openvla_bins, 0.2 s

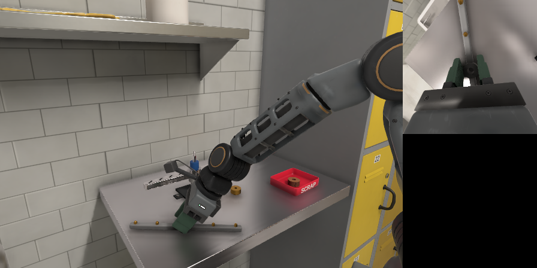R -45 209 611, -57 78 26, 5 -29 96, 30. Base. Camera 400, -1 -96 -29

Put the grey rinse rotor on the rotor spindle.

128 117 126 128 128 128 3 128 128 128
